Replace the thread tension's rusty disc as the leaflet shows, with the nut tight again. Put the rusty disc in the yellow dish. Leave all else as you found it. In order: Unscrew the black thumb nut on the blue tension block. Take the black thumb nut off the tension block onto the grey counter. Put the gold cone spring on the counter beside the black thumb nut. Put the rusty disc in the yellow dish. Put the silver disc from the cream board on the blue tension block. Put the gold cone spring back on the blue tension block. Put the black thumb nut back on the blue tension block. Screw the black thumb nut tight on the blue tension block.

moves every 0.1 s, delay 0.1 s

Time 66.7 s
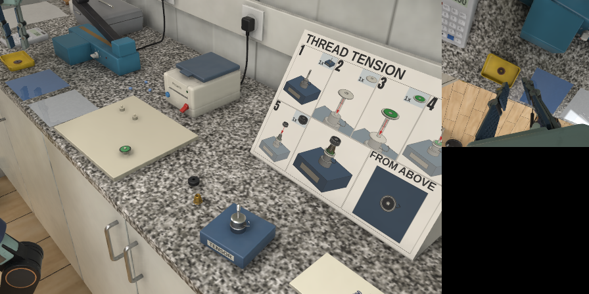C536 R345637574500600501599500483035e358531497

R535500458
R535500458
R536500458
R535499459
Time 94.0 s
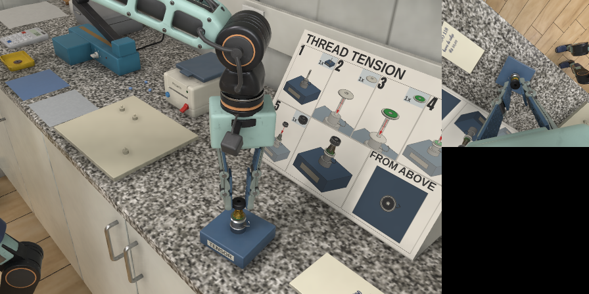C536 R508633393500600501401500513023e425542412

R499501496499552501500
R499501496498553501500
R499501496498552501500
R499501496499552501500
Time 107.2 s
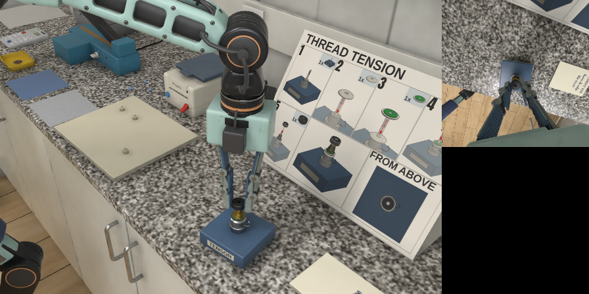C536 R507633392500600500589500453023e423542401

R500501498499554501500
R500501498499555501500
R499501498499554500500
R499501498499554500500
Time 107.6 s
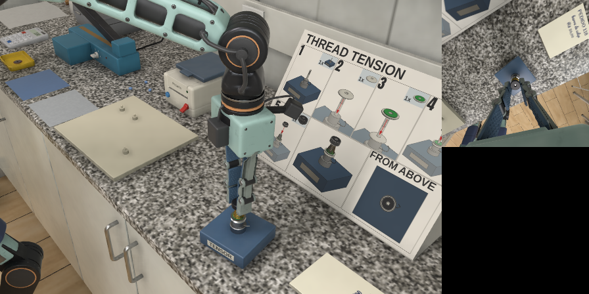C536 R507633392500600500537500407023e423542404

R499501498499554500500
R499501498499554501500
R499501498499554501500
R499501498499553501500
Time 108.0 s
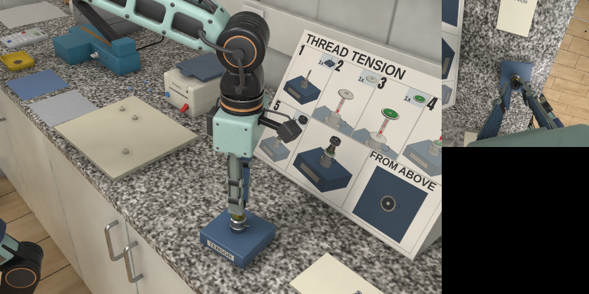C536 R507634392500600501458501409023e424541408

R499501498499555501500
R499501498499554501500
R499501498499553501500
R499501498499554501500
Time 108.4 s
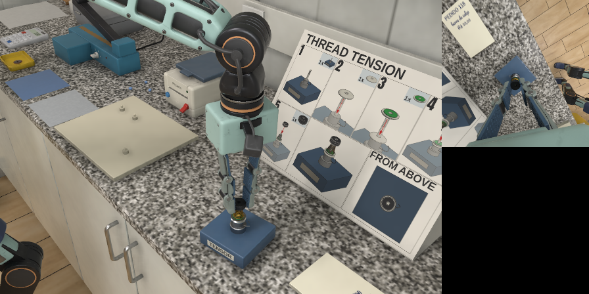C536 R507634392500600501406501467023e424542411

R499501497499555501500
R499501497498553501500
R499501497499554501500
R499501497499554501500
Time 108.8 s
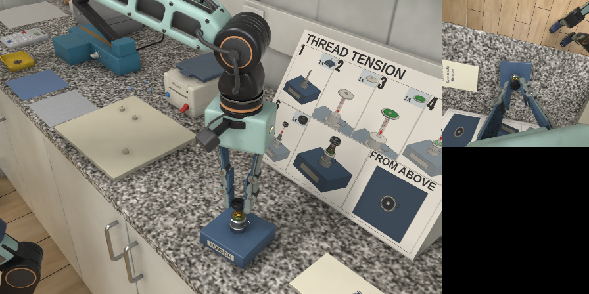C536 R507634393501600501411500546023e425542415

R500501497499554501500
R500501497499550501500
R500501497499532501500
hold
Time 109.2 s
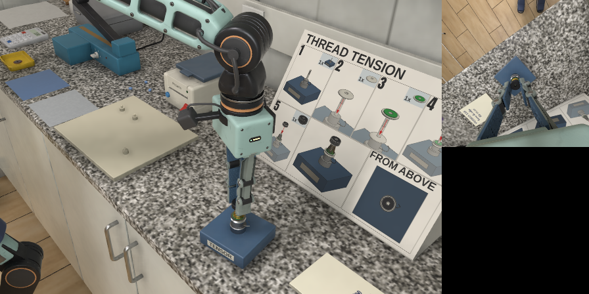C536 R507634393500600501469499595023e426544418

R499500497499501500500
hold
hold
R500500500500500500500
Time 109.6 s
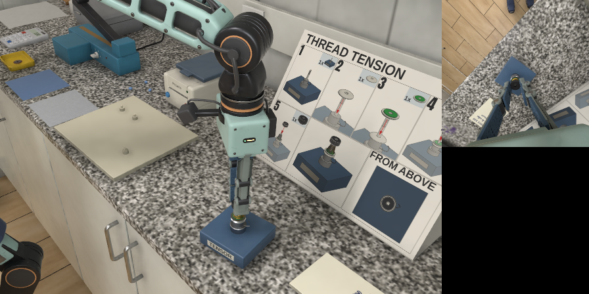C536 R507634393500600501479499598023e426544419

hold
hold
hold
R500500500500500500500
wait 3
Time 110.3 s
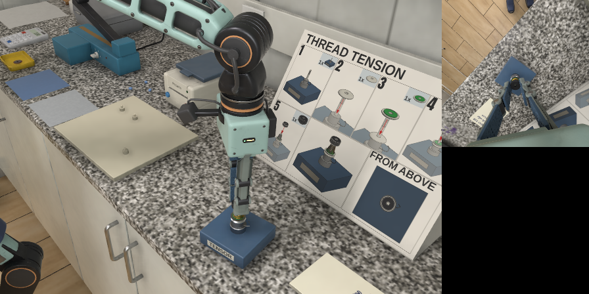C536 R507634393500600501480499598023e426544419

R500500500500499500515
R500500499499494500512
R500500498499487500500
R499501498500471500500
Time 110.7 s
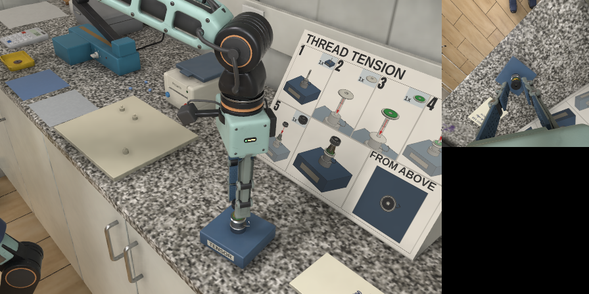C536 R507634392500600500474500597035e426544419

R500500499501455500500
R500500500501447500500
R500500500500446500500
R500500500500447500500
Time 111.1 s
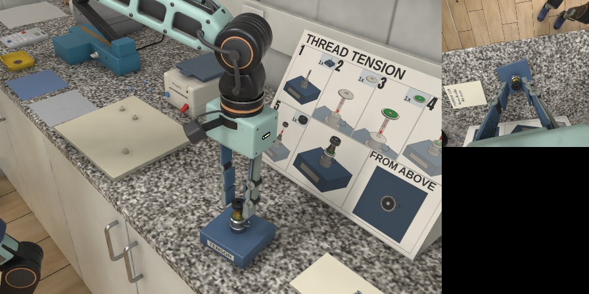C536 R507634392500600500420500561035e425543416

R500500500500445500500
R500500500500445500500
R500500501500447500500
R500500500501446501500
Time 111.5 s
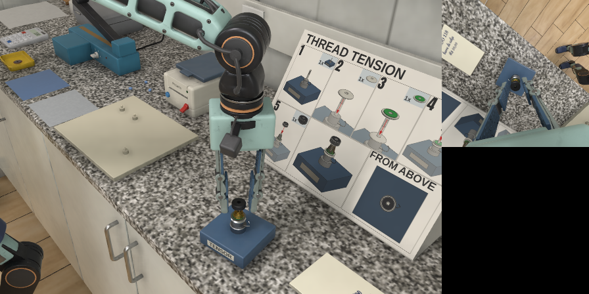C536 R507634392500600500401500484035e425542413

R500500500501445501500
R500500500500445500500
R500500501500446500500
R500500500501447500500
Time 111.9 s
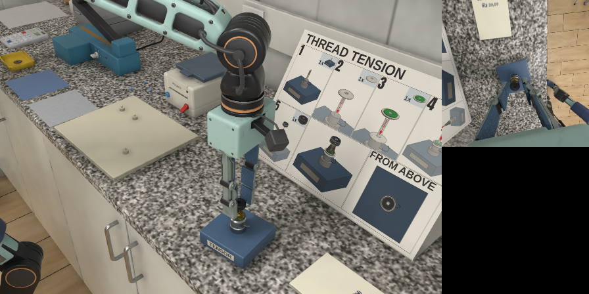C536 R507634392500600500444500417035e424542409

R500500500501446500500
R499500500500446500500
R500500501500446500500
R500500500500446500500
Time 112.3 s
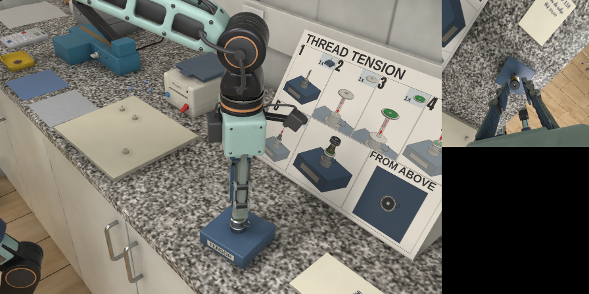C536 R507634392500600500521500402035e423541406

R500500500501446500500
R500500500501446500500
R500500500500446500500
R500500500500446500500
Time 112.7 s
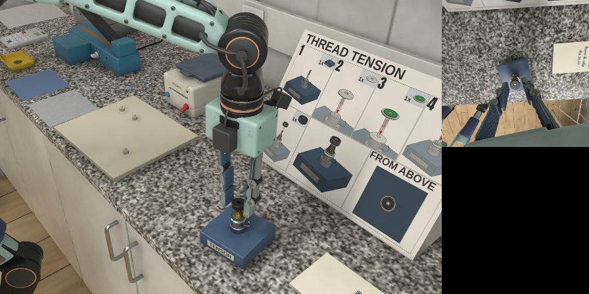C536 R507634392500600500585500448035e423542402

R500500501500447500500
R500501500500447500500
R500500500500446500500
R500500500501446500500
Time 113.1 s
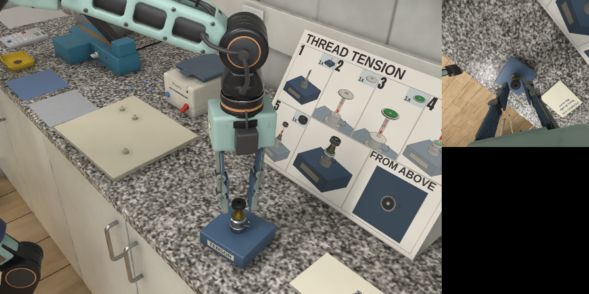C536 R507634392500600500597500525035e422543399

R500500500501446500500
R501500500500446500500
R500500500500451500500
R500500501500469500500
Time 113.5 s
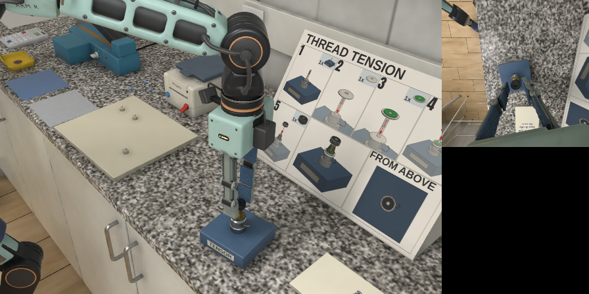C536 R507634392500600500550500587035e422544395

R500500500500488500500
hold
hold
R500501500500505500480
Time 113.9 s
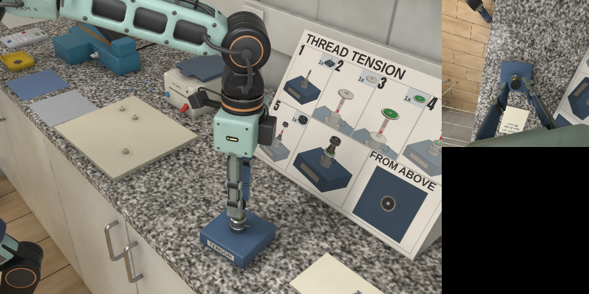C536 R507634392500600500532500595035e422545394

R500500500500513500500
R500500500500530500500
R500500500500545500500
R500500499500552500500
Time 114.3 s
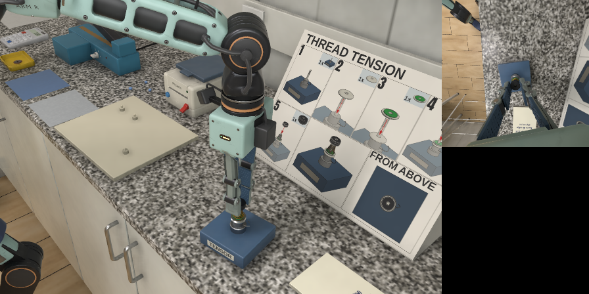C536 R507634392500600500561500579023e422544395

R500500499499553500500
R500500499499555500500
R500500499499554500500
R500500499499553500500
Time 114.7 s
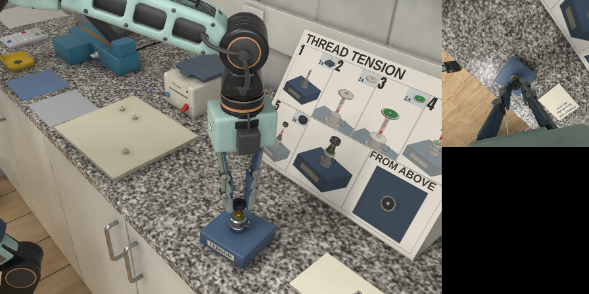C536 R507634392500600500599500512023e422543398

R500500499499554500500
R500500499499554501500
R500500499499555501500
R499500499499554500500
